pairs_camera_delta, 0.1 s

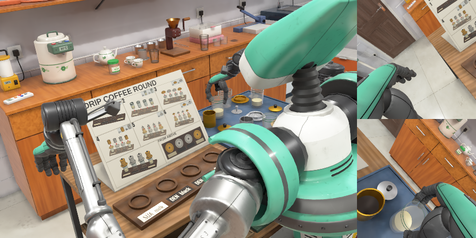R 166 -82 1521, 8 90 43, -80 -21 57, 49, tips 15 14 124, 24 78 126, 6 78 125, -10 40 58, -21 41 52. L -236 131 789, 7 90 44, 62 30 -72, 96, tips 15 12 123, 21 -106 124, 4 -106 125, -13 -107 122, -28 -104 102. Base. Camera 685, -7 -90 -43

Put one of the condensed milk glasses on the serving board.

R: position x=-1 y=-28 z=-20 rotation rx=-0.1 ry=-1.3 rz=-0.7 grip=-15 thumb thumb_x=+2 thumb_y=+19 thumb_z=-3 index index_x=-1 index_y=-11 index_z=-1 middle middle_x=+0 middle_y=-9 middle_z=-2 ring ring_x=+0 ring_y=+1 ring_z=-1 little little_x=+0 little_y=+1 little_z=-1 | L: position x=+0 y=+0 z=+0
